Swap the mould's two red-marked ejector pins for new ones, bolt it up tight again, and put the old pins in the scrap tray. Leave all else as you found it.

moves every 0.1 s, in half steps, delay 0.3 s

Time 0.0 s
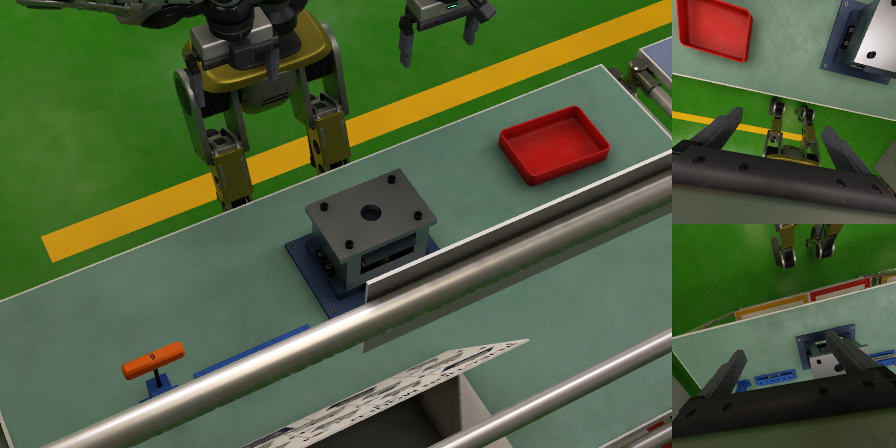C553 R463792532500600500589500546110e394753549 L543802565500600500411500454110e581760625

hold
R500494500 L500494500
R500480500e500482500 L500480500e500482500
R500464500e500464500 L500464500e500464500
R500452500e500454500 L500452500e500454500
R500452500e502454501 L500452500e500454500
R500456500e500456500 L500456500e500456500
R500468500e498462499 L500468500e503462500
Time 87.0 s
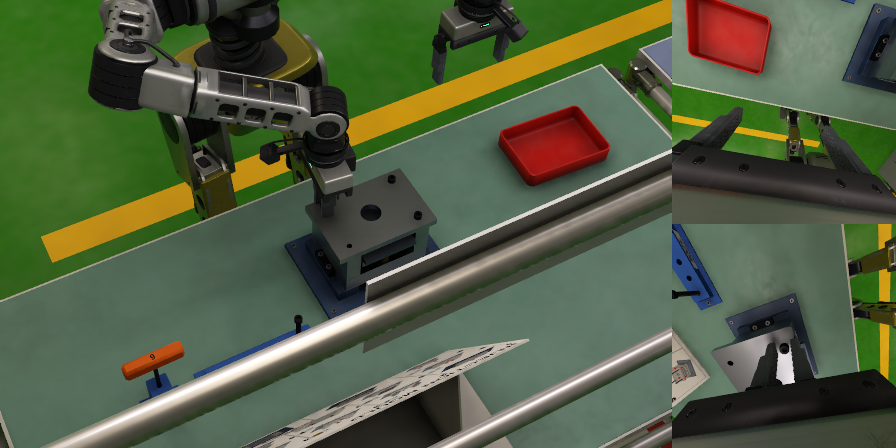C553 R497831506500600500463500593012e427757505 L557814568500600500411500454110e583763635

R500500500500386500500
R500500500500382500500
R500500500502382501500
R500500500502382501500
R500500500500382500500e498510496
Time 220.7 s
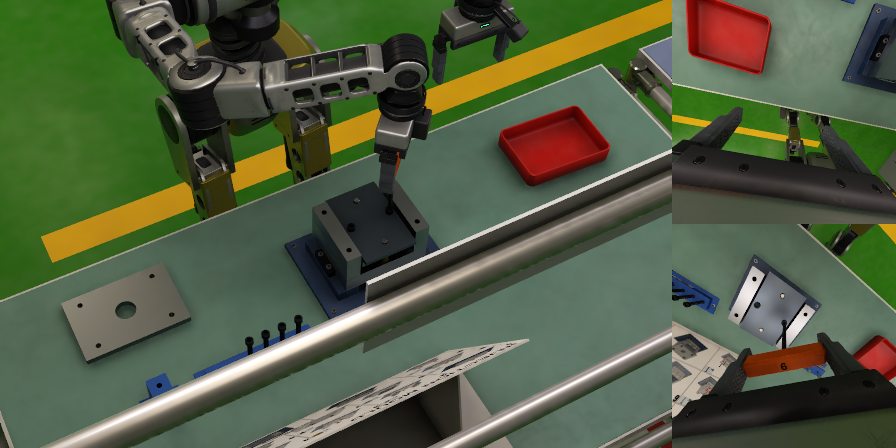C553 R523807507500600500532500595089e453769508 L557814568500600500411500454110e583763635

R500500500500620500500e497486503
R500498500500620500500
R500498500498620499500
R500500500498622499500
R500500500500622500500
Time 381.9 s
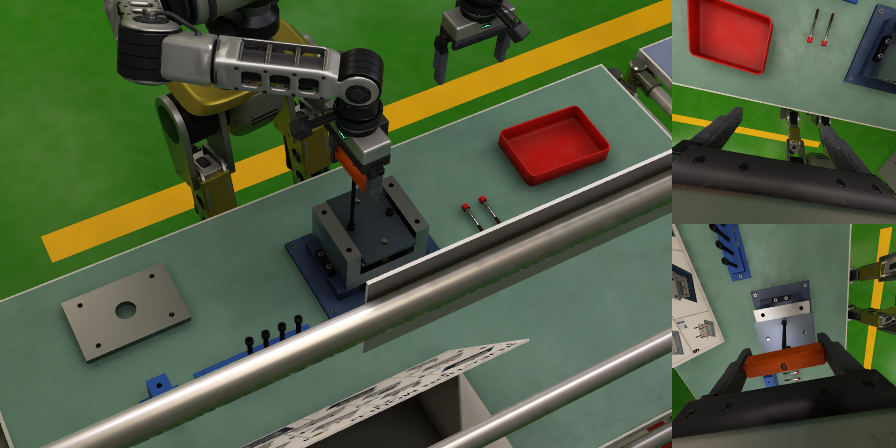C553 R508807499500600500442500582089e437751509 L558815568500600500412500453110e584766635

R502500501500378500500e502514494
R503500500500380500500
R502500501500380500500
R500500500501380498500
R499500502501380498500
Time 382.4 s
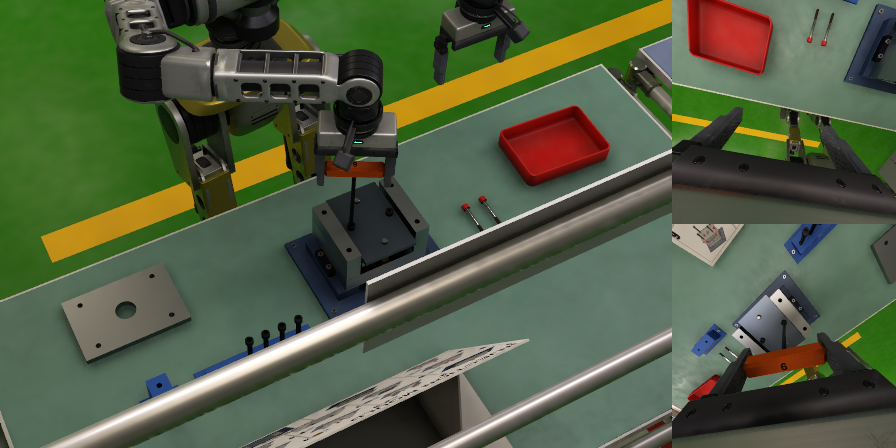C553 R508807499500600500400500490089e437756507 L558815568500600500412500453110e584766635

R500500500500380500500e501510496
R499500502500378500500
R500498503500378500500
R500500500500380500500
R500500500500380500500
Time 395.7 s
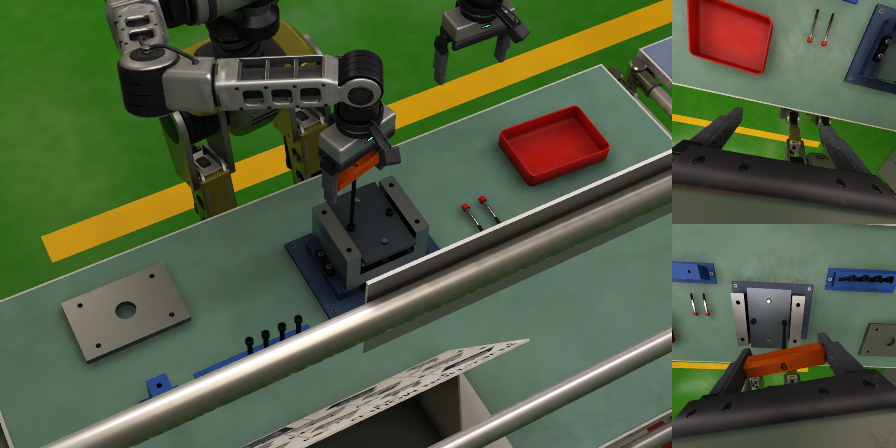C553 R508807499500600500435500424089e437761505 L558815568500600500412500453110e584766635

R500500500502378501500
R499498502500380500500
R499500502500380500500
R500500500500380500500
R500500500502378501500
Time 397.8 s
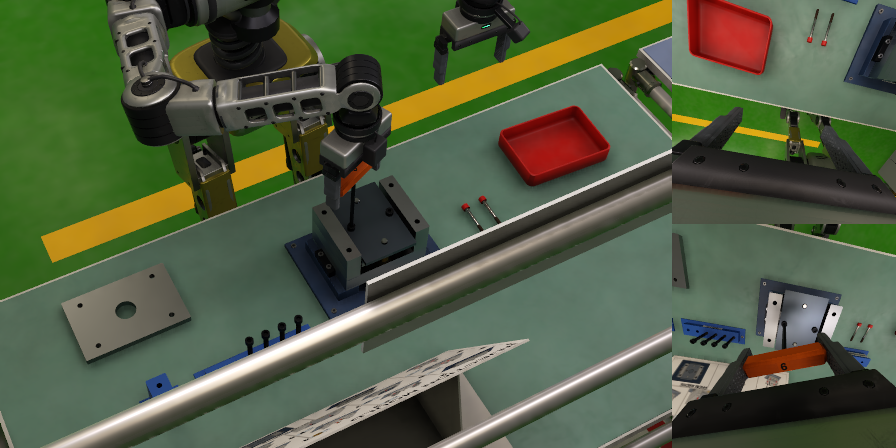C553 R508809499500600500562500578089e438771502 L558815568500600500412500453110e584766635

R500500503500600500500e496486502
R500500503500610500500
R502500501501612498500
R502500501501614498500
R502500501500614500500
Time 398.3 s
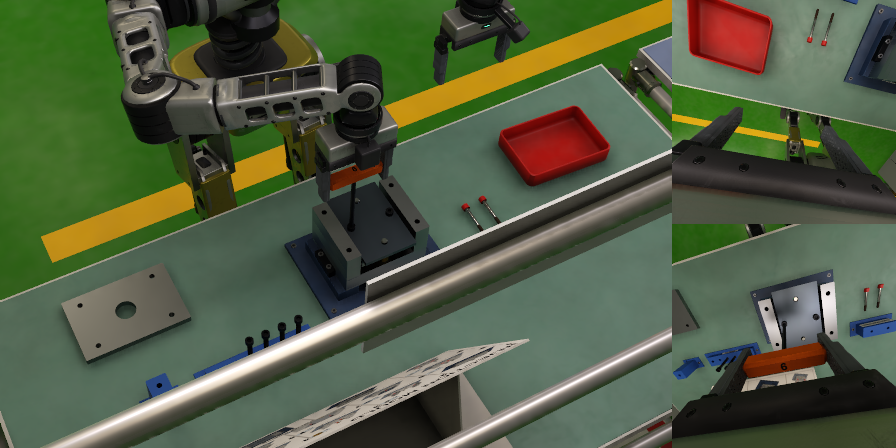C553 R508810500500600500593500536089e438770502 L558815568500600500411500453110e584766635

R502500501500614500500
R502500501500614500500
R500500500500614500500e496484505
R500500500500614500500
R500500500500614500500
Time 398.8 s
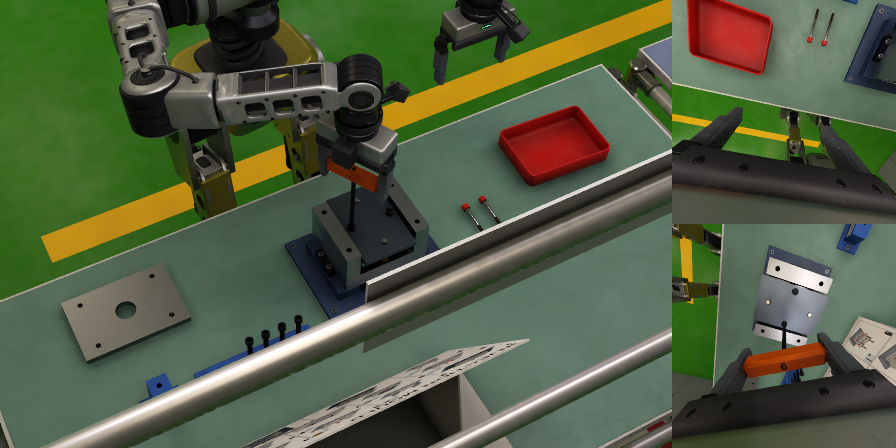C553 R508810500500600500579500438089e437767503 L558815568500600500412500453110e584766635

R500500500500614500500
R500500500500614500500
R500500500500614500500
R500500500500614500500
R500500500500614500500
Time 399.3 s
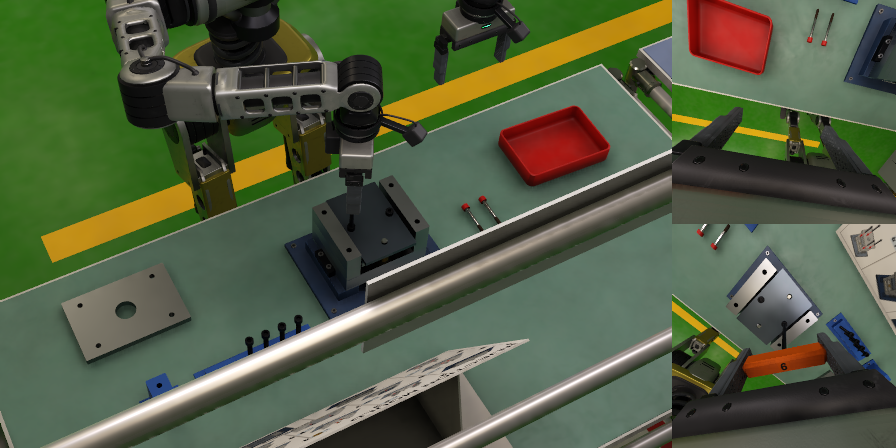C553 R508810500500600500486500401089e437764504 L558815568500600500412500453110e584766635

R500500500500614500500e499480507
R500500500502614501500
R500500500502614501500
R500500500499614502500
R500500500500614500500
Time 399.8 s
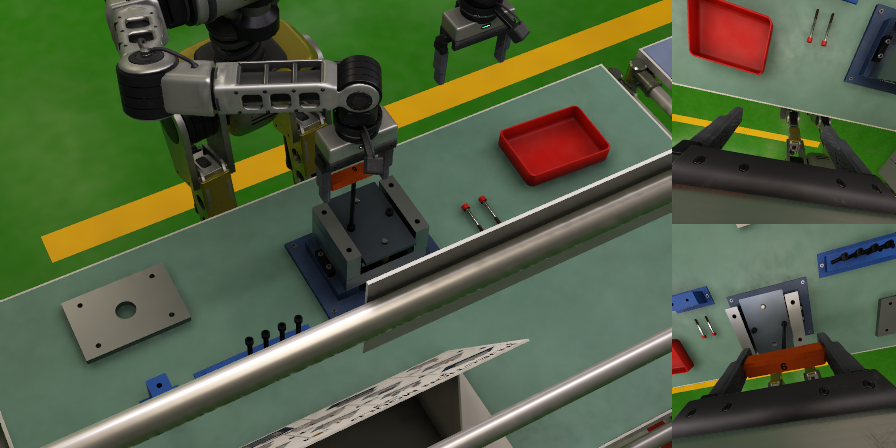C553 R508810499500600500407500463089e436761505 L558815568500600500412500453110e584766635

R498500499500616500500
R500500500502618501500
R500500500502612501500
R500500500502576501500e501484508
hold
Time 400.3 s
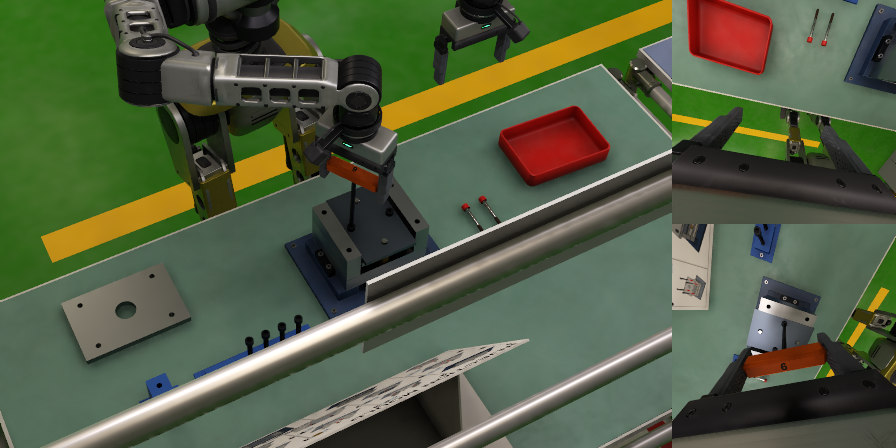C553 R508810499500600500420500559089e436757506 L558815568500600500412500453110e584766635

hold
hold
R500500500502524501500
R500500500502536501500
R500500500502530501500
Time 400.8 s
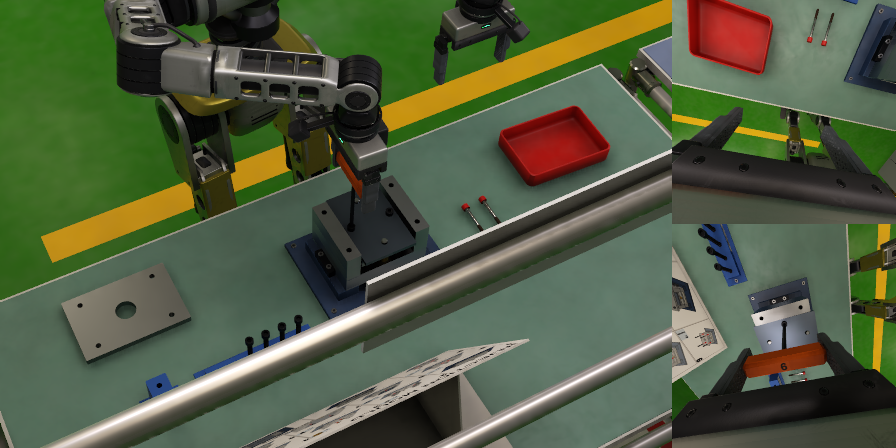C553 R508810499500600500457500590089e436754508 L558815568500600500412500453110e584766635

hold
hold
R500500500503494500500
R500500500503478500500
R500496500500478500500
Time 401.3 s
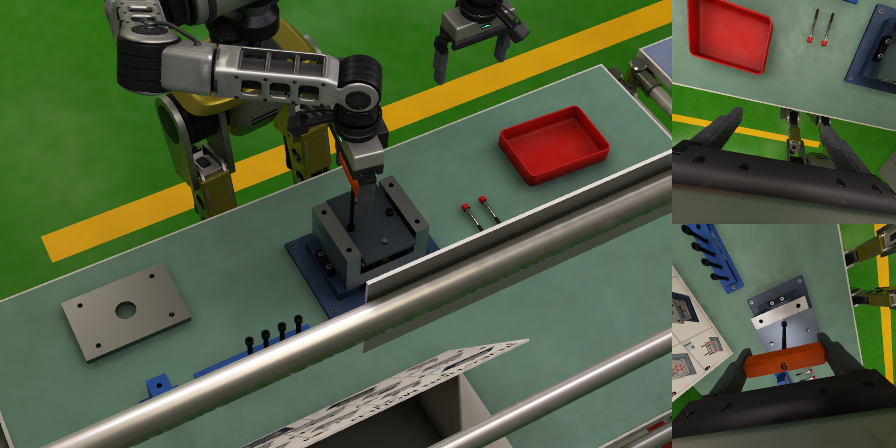C553 R508810499500600500468500595089e436753508 L558815568500600500412500453110e584766635

R500492500500490500500
R500488500
R500484500500498500500
R502470501500488500500
R497458497500478500500
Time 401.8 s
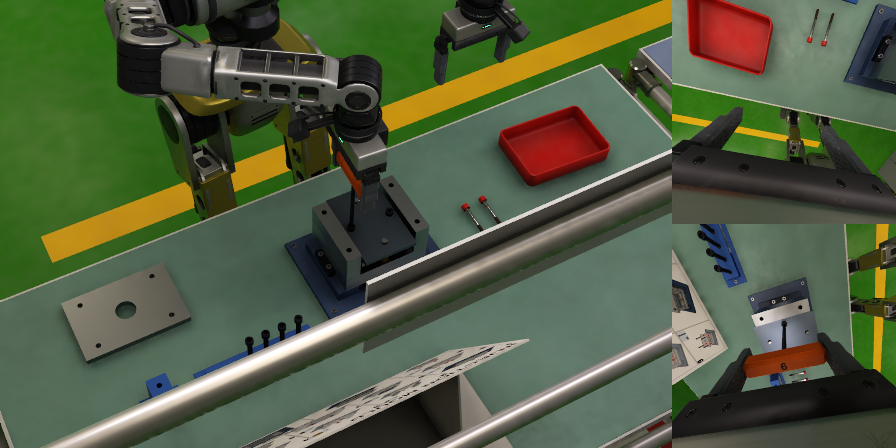C553 R508809499500600500458500591089e436754508 L558815568500600500412500453110e584766635

R478460482500466500500
R458472463500456500500
R436488439500452500500
R422502425500452500500
R416508420500452500500
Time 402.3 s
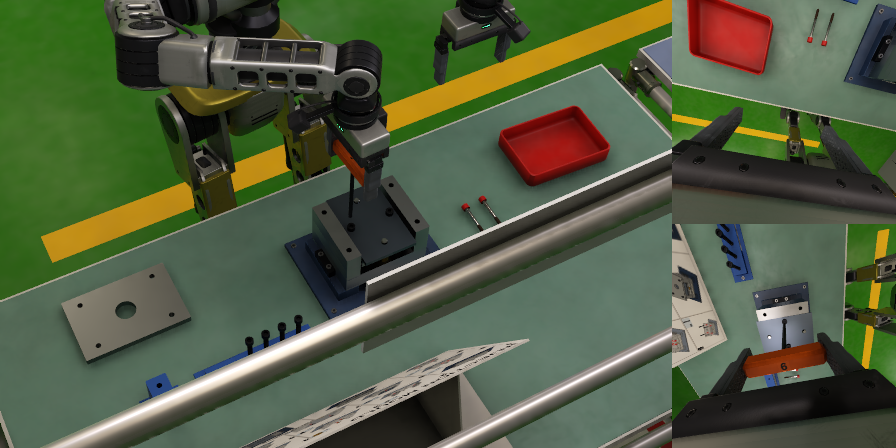C553 R506801498500600500445500584089e435752508 L558815568500600500412500453110e584766635

R414508419500450500500
R413508420500450500500
R414510422500450500500
R416510420499452502500
R416508420497450500500e467510499
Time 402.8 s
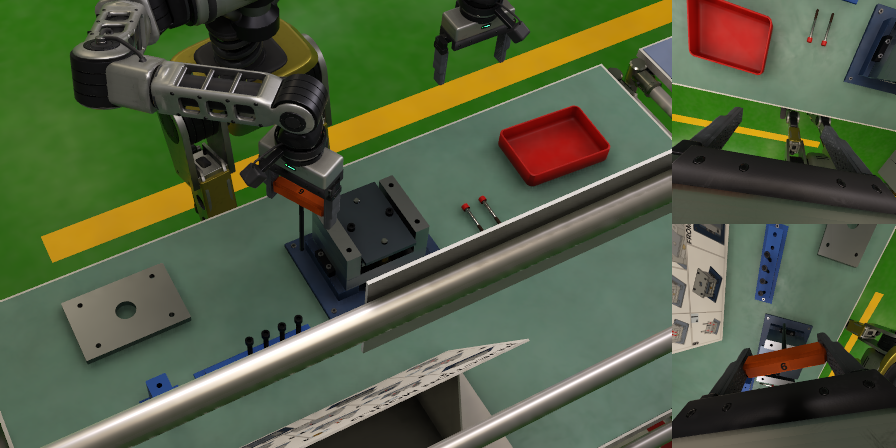C553 R486801479500600501414500552089e420757504 L558815568500600500411500453110e584766635

R416508420498450499500
R413508420500450500500
R414514422500450500500
R419520423500450500500
R426534429497450500500
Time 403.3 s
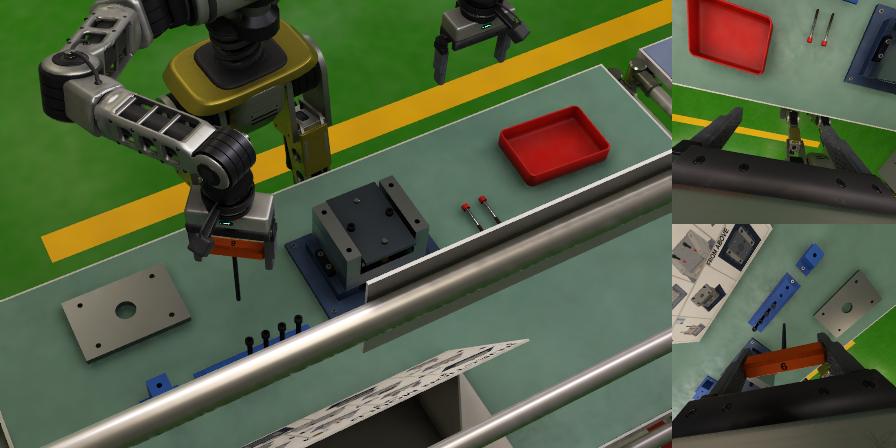C553 R463803458500600500400500509089e409762503 L558815568500600500412500453110e584766635

R437548441497452500500
R456548456499460502500
R473536473499472502500
R490518487499484502500
R497506497
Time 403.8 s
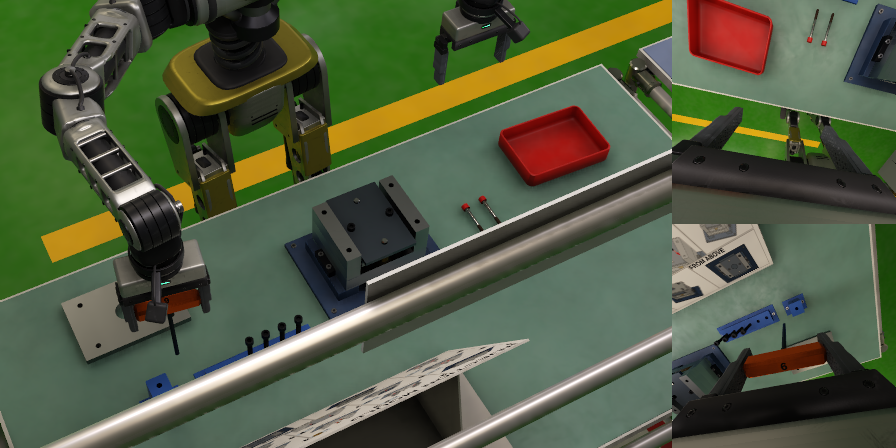C553 R442811439500600501406501465089e409769501 L558815568500600500412500453110e584766635

hold
hold
hold
hold
hold
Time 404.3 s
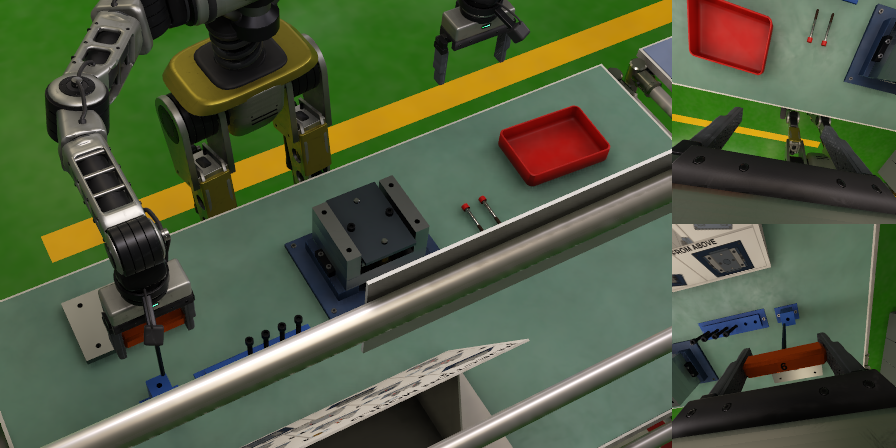C553 R438816435499600500412500452089e410771501 L558815568500600500412500453110e584766635

R500500497
R497502495
R495506493
R495508493
R495506493
R495506493
R498508496
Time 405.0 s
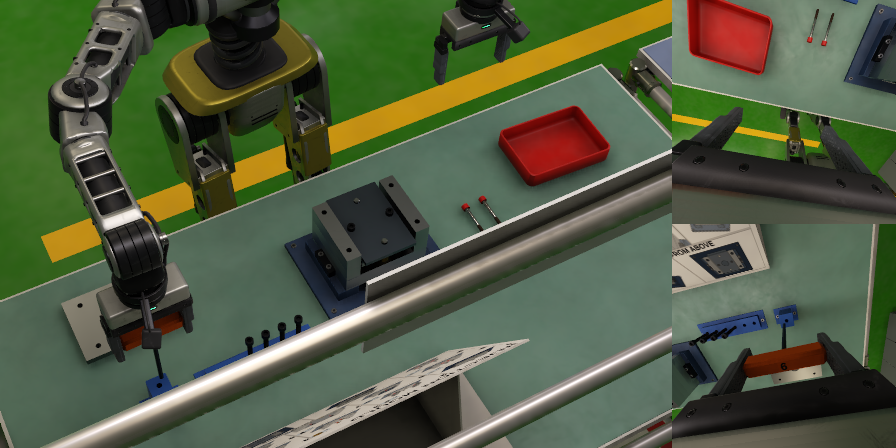C553 R438817434500600500412500452089e411771500 L558815568500600500412500453110e584766635

R500510497
R501510498
R500510500
R500510500
R500510500
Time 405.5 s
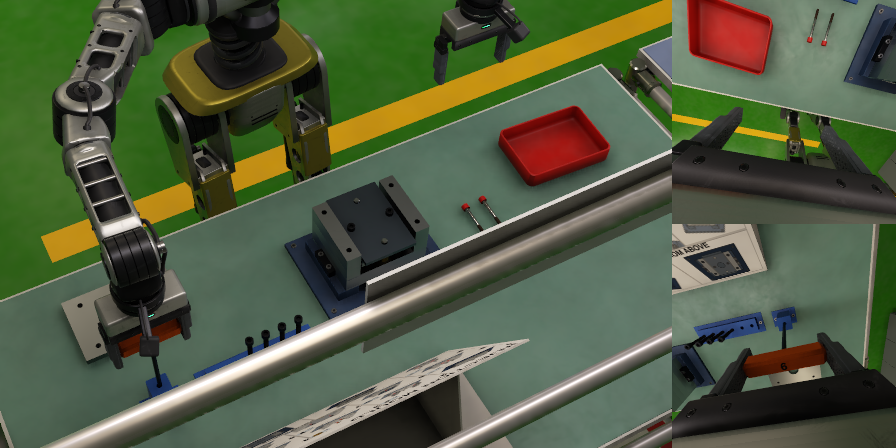C553 R437819433499600500412500452089e412773500 L558815568500600500412500453110e584766635

R500510500
R500506500
hold
hold
R500516500
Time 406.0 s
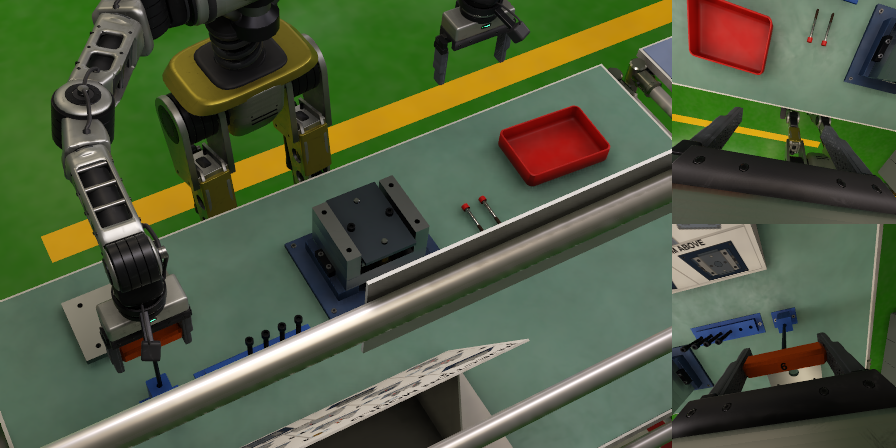C553 R437822433499600500412500452089e412774500 L558815568500600500412500453110e584766635

R500532500
R500544500500500497500
R500546500
R500542500
R501534498
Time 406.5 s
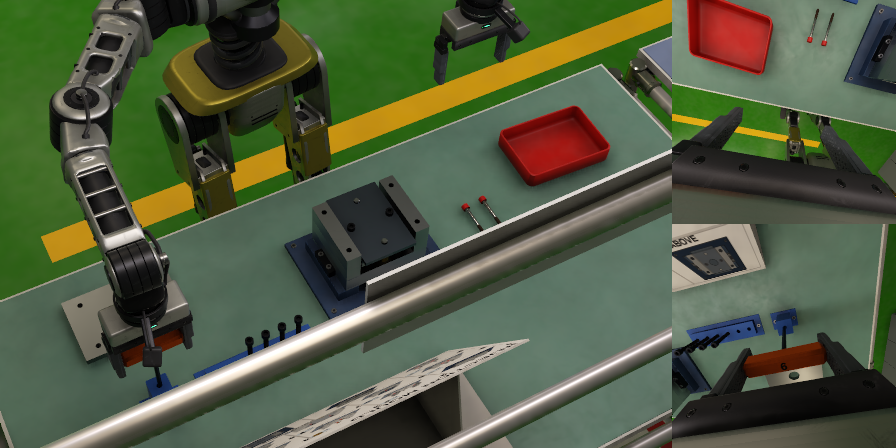C553 R437827433500600500412500452089e411775500 L558815568500600500412500453110e584766635

R501520498
hold
hold
R501500498500500500521
hold
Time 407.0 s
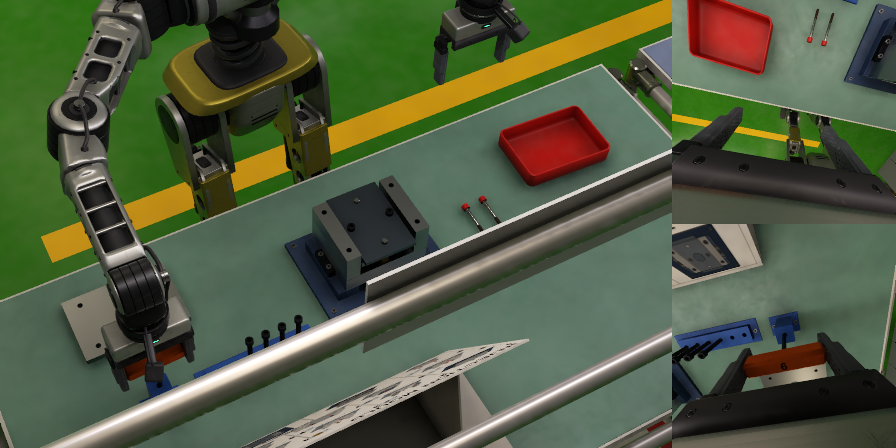C553 R437835433500600500412501452089e409780499 L558815568500600500412500453110e584766635

hold
R499500502
hold
hold
hold
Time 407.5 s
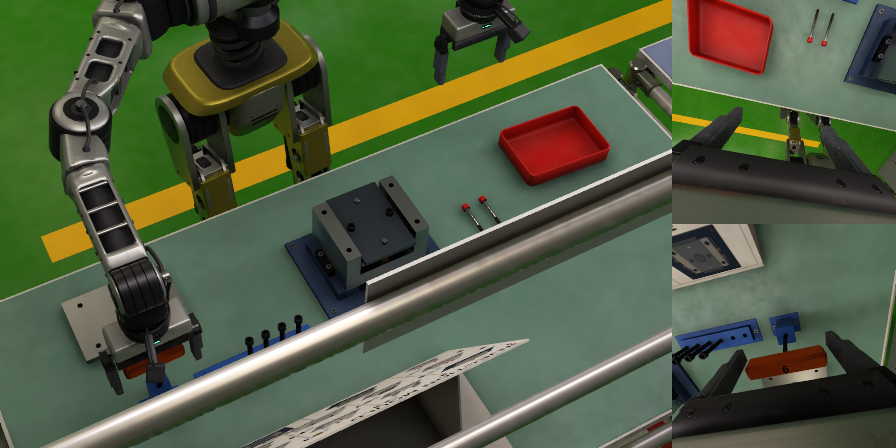C553 R437835433500600501412501452110e410780499 L558815568500600500412500453110e584766635

hold
hold
hold
hold
hold
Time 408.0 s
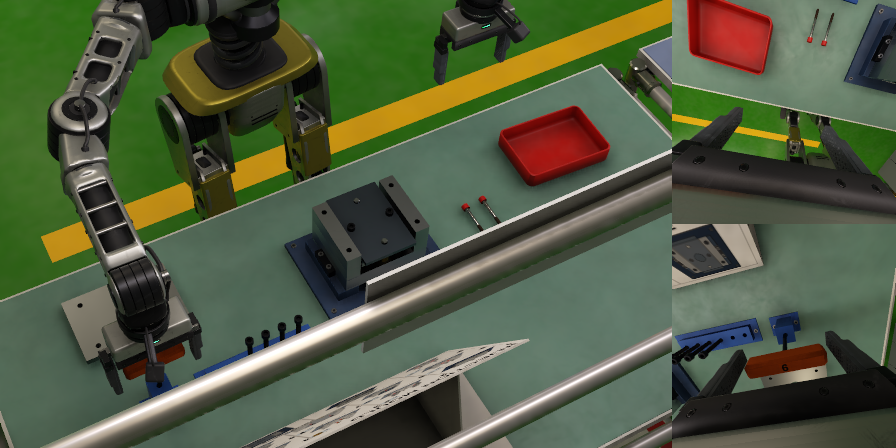C553 R437835433500600500412500452110e409780499 L558815568500600500412500453110e584766635

R500478500
R499454502
R497430510
R489424522499498502495
R477454546500486500500
R467498566500474500500e402496528
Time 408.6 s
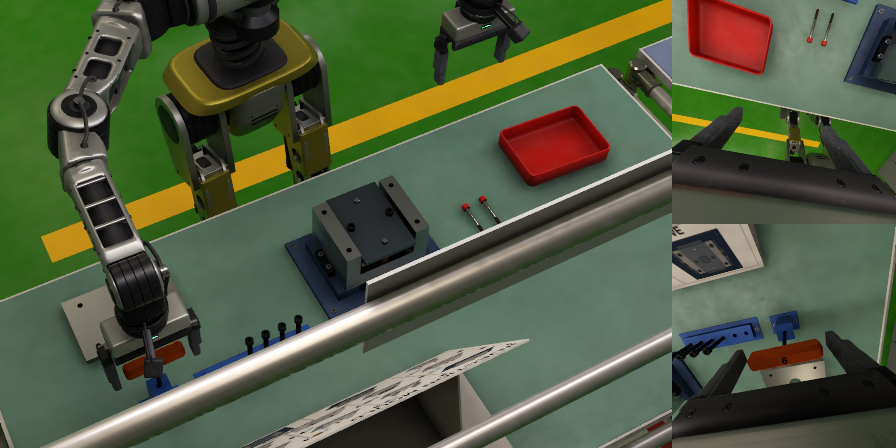C553 R437830433500600500412501452110e409778499 L558815568500600500412500453110e584766635

R460524581500460500470e391510538
R456532591503438500500e395520546
R456534598503422500471
R454538600501416498500
R457548594501414498471
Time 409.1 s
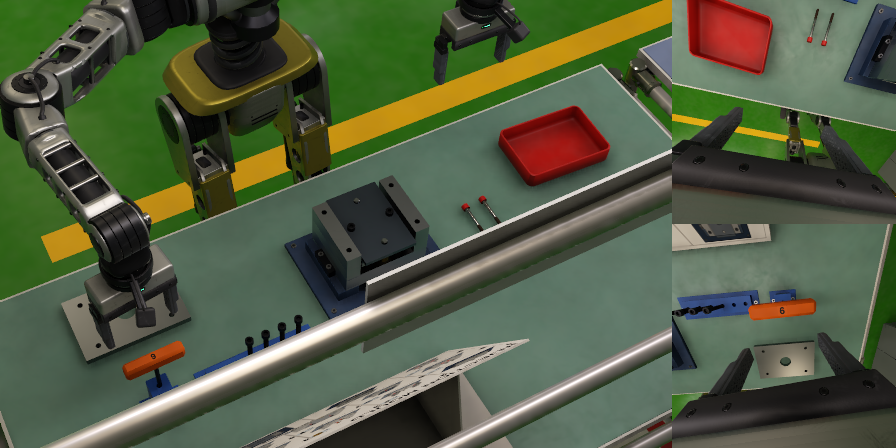C553 R431823446500600499422499438076e390774506 L558815568500600500411500453110e584766635

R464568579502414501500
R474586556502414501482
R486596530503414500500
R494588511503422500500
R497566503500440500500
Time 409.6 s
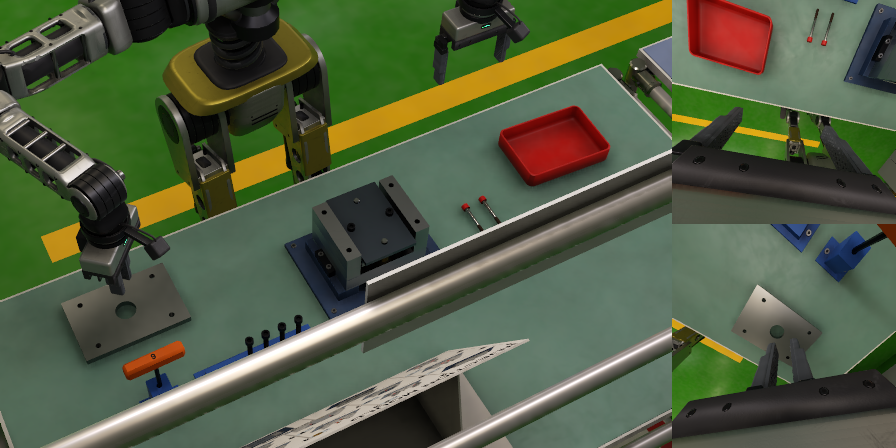C553 R420835470500600499485499401018e367783520 L558815568500600500412500453110e584766635

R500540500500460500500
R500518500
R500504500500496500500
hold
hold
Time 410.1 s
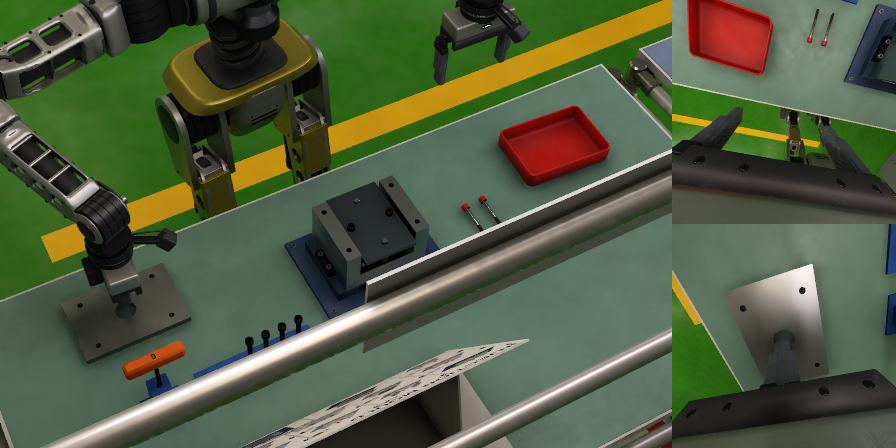C553 R418854474500600500545500411000e365787522 L558815568500600500412500453110e584766635

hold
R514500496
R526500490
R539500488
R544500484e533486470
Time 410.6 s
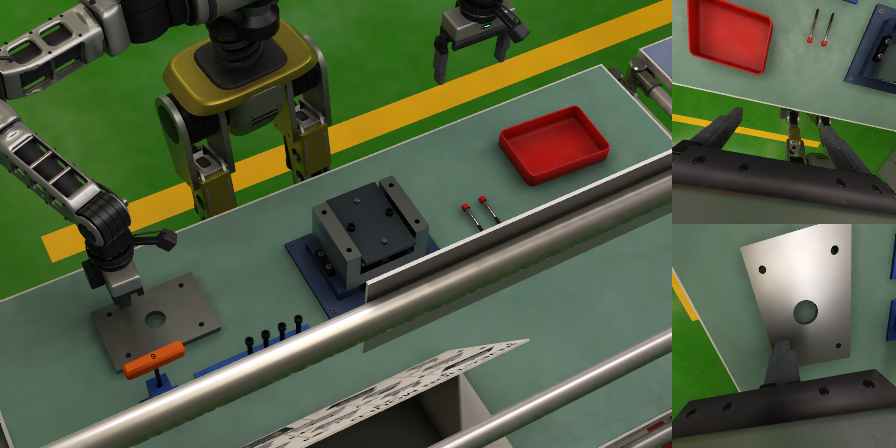C553 R418854474500600500547500412000e365787522 L558815568500600500412500453110e584766635

R540500486e530484476
R528500492
R514498496
hold
R500500500
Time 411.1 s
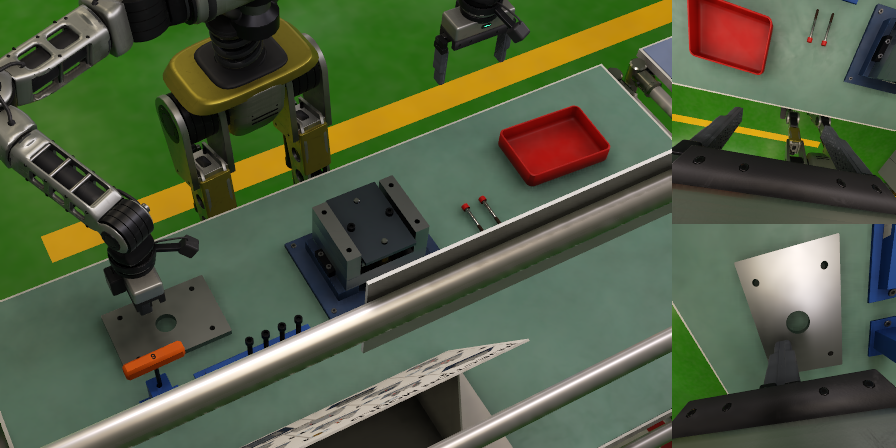C553 R427855471500600500547500412000e372784516 L558815568500600500411500453110e584765635

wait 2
R511500496
R522500492
R528500492
R524500493
R514500496
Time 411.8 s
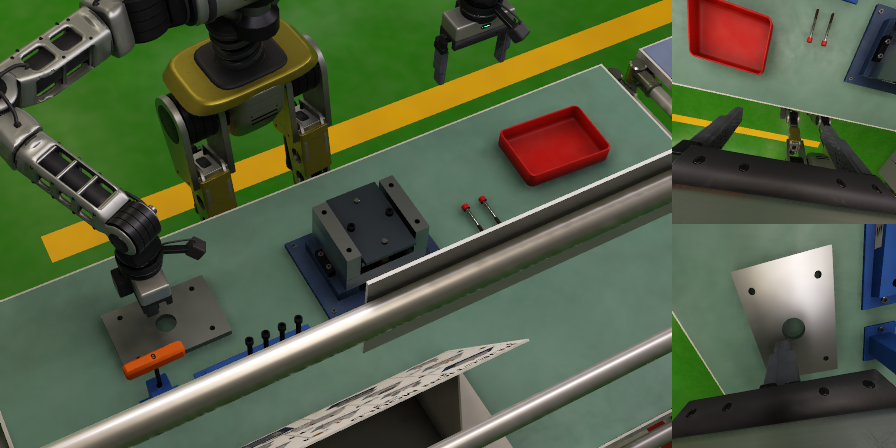C553 R429854470500600500547500412000e374784514 L558815568500600500411500453110e584766635

hold
hold
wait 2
R500512497
R500524497
R500528497
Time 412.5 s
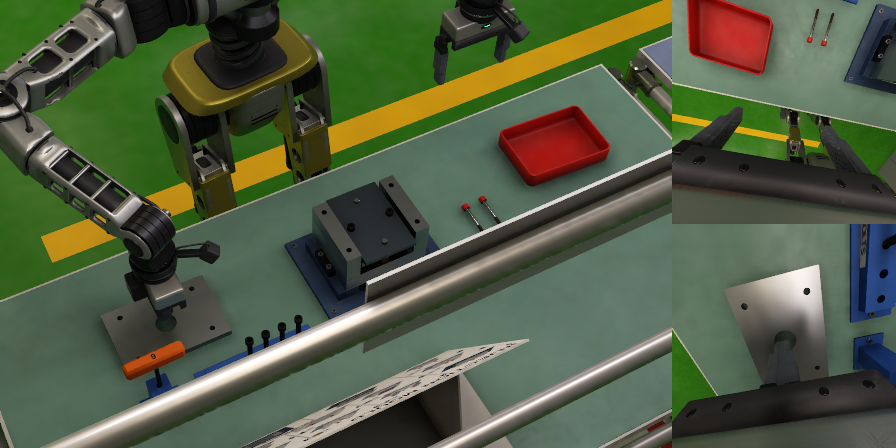C553 R434854469500600500547500412000e378783511 L558815568500600500411500453110e584766635

R500524500
R500518500
R500516500
R500510500
R500506500501500498513
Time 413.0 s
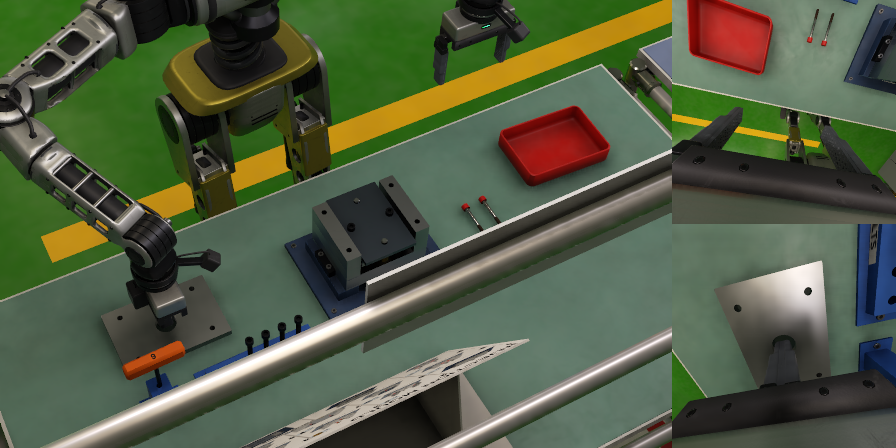C553 R434859468500600500547500412000e379784511 L558815568500600500412500453110e584766635

hold
hold
hold
hold
hold
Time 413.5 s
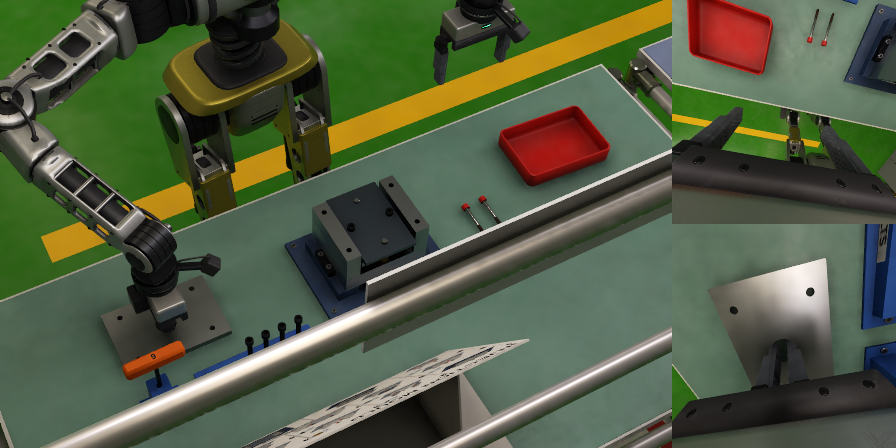C553 R434862468500600500547500412011e380785510 L558815568500600500412500453110e584766635

R500486500
R500472500
R501460498
R504452498
R503466500
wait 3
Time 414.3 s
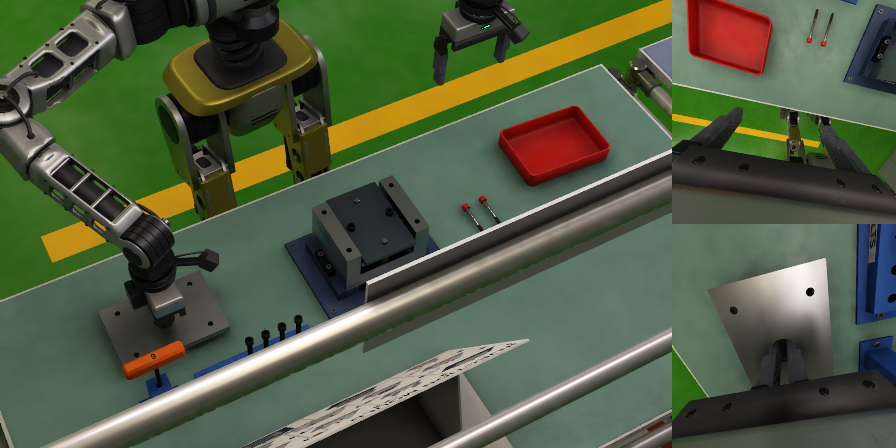C553 R434858468500600501547500412011e379784511 L558815568500600500412500453110e584766635

R503486503
R502480501
R502460501
R502436501
R503412503
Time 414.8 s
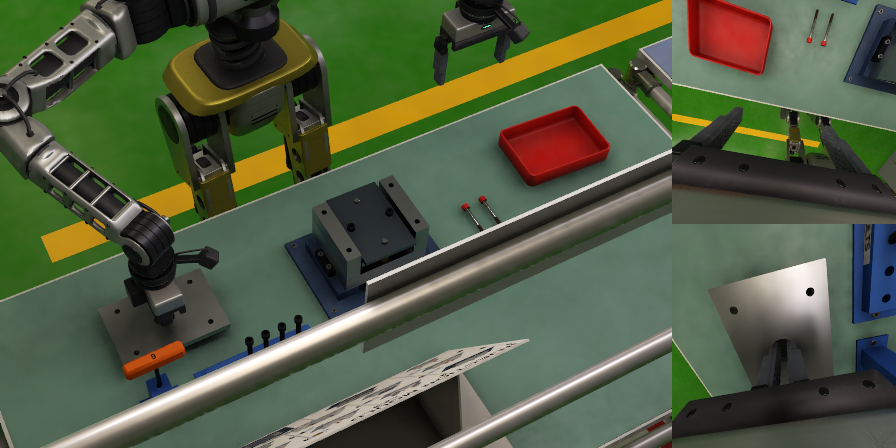C553 R434857468500600501547501412011e379784511 L558815568500600500412500453110e584766635

R505402504
R515400507e500474503
R530408514e515466494
R552426525
R571446533
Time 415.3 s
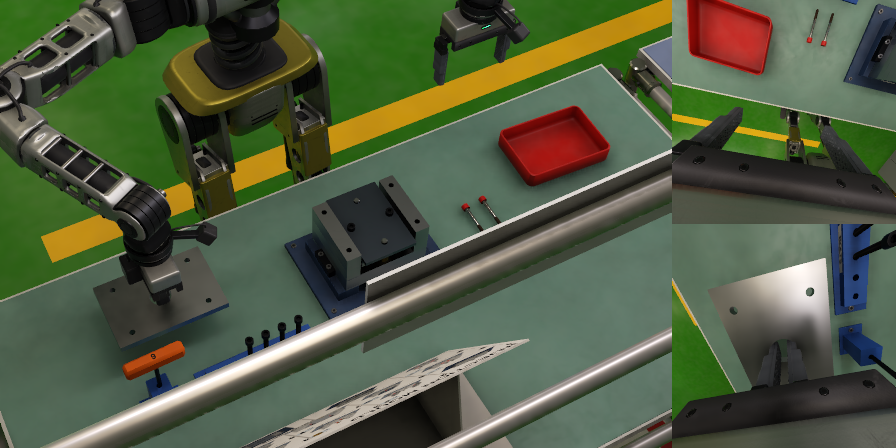C553 R434839468500600501547500412010e377781512 L558815568500600500412500453110e584766635

R583468537
R586482537
R585490539
R585488539498500499500
R585488539
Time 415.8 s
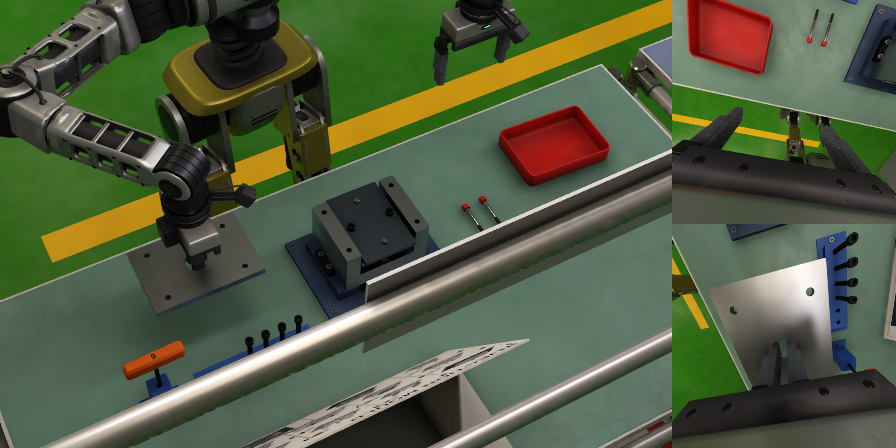C553 R451827476500600501546501411010e385774508 L558815568500600500412500453110e584766635

R585488539e568478483
R585488539e573476487
R585486539e576478490
R586486537
R585488539
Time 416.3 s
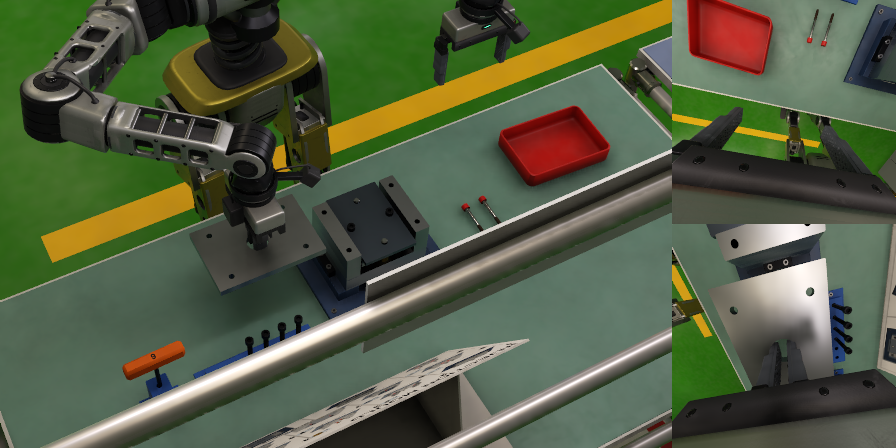C553 R474828485500600500546500411010e401771502 L558815568500600500412500453110e584766635

R583490537
R585488539
R585488539
R580488538
R569492533
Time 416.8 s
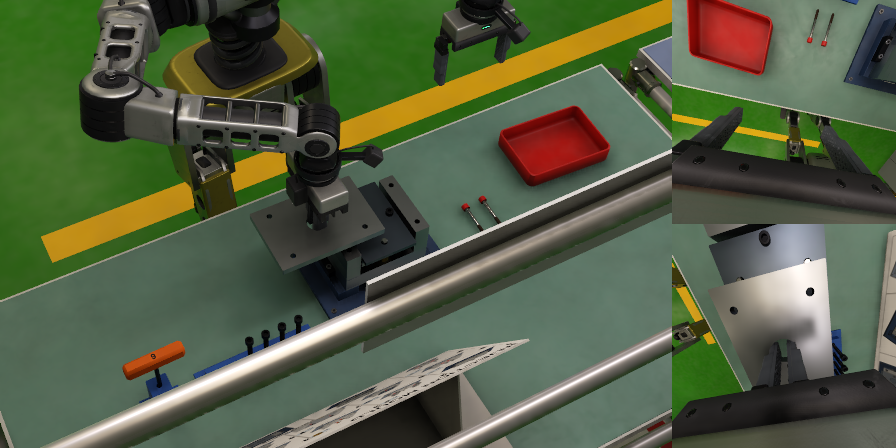C553 R496828495500600500546500411010e422768501 L558815568500600500412500453110e584766635

R553494523
R530504514
R511508506
R499502502499500502500e505494504
hold
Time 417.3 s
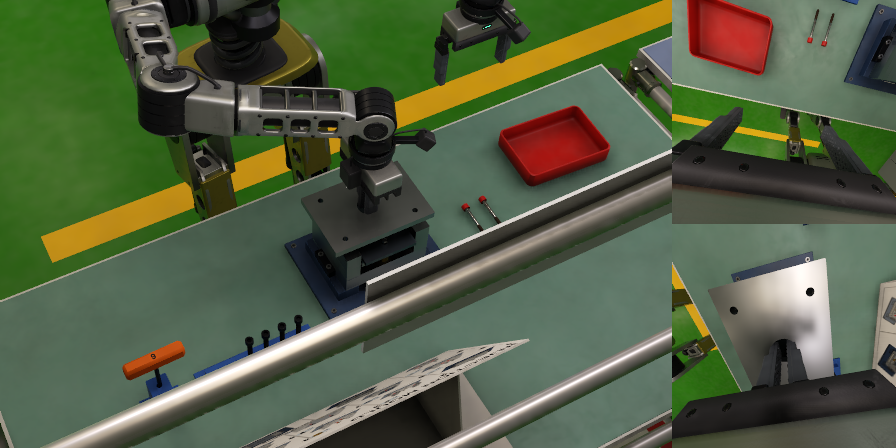C553 R515828503500600500546500411010e442768504 L558815568500600500412500453110e584766635

hold
hold
hold
R499494502
R499500502
R499502502
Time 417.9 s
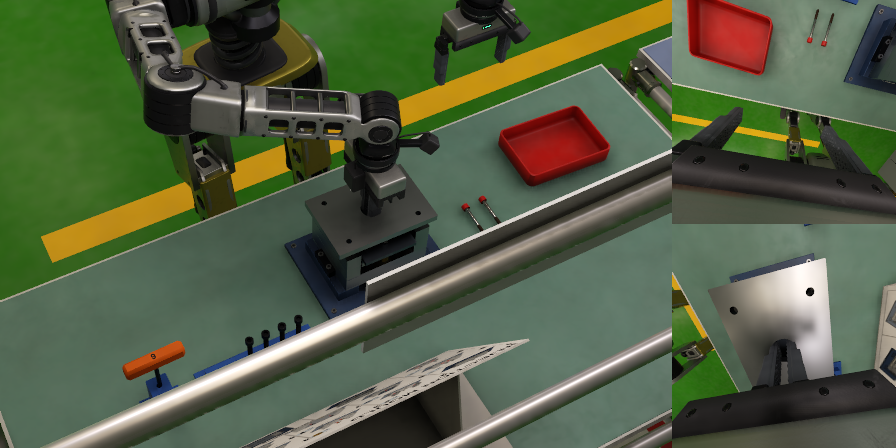C553 R515831503500600500546500411010e444768504 L558815568500600500412500453110e584766635

R499498502
hold
hold
hold
R500492503
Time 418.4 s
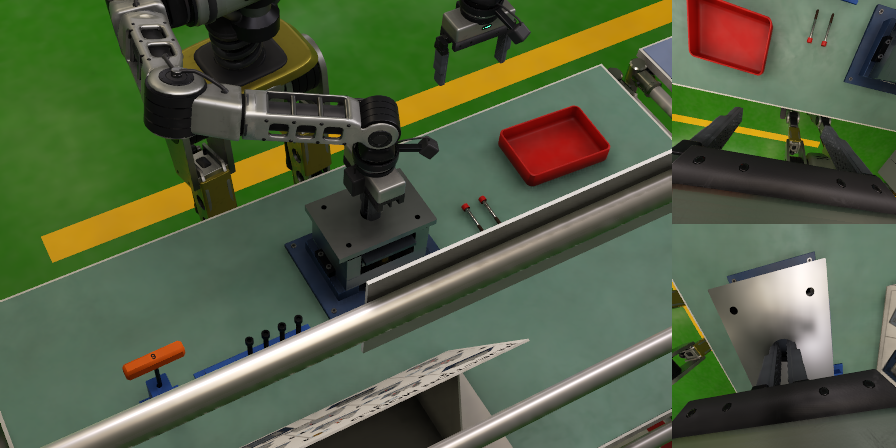C553 R515833503500600500546500411010e444769504 L558815568500600500412500453110e584766635

R502498501
R499502502
R499502502
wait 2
R499502502500498500495
R499502502500500500495
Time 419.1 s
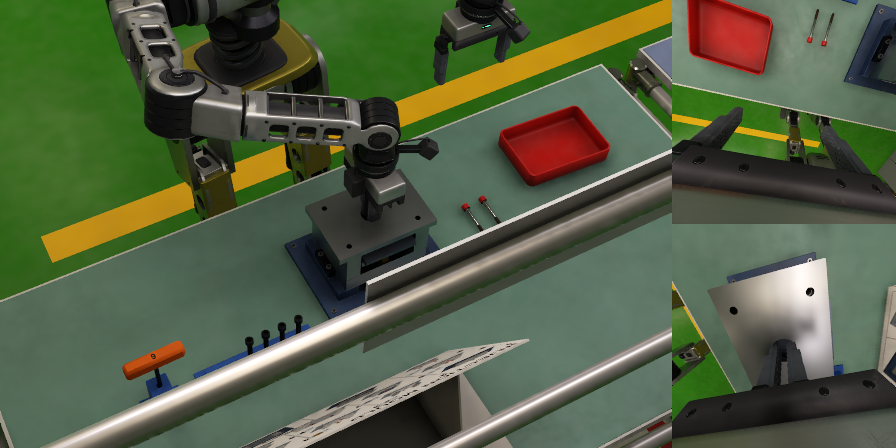C553 R516834503500600500546500411010e444770504 L558815568500600500412500453110e584766635

hold
hold
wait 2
R498486499
R497470497500502500500
R490454490500518500500
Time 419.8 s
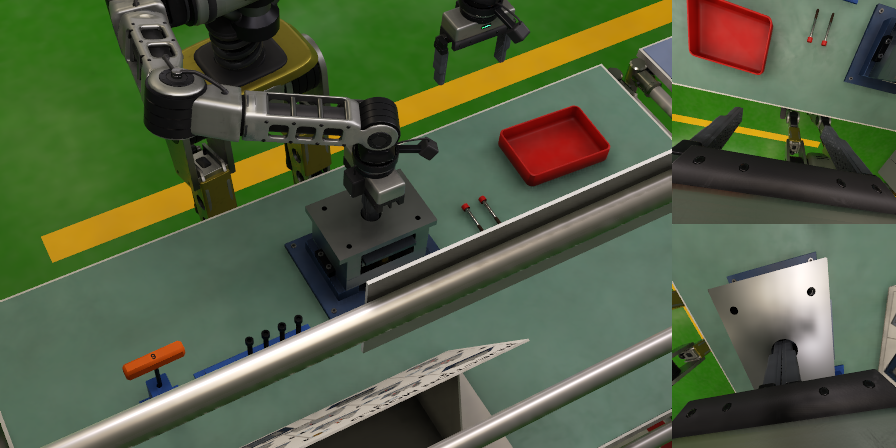C553 R515834503500600500546500411000e444770504 L558815568500600500412500453110e584766635

R479450478500540500500
R463462457500566500500
R452478442500584500507
R442494435500592500500
R441500433500594500505e453490495
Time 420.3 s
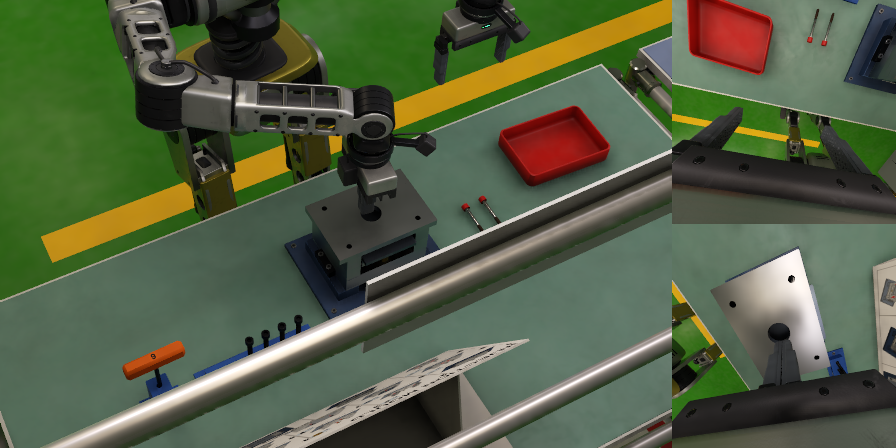C553 R512824500500600500528500404000e441766504 L558815568500600500412500453110e584766635

R441504433500596500500
R444504433500596500504
R444506433499594502500
R444504433499594502503
R441504433500594500500
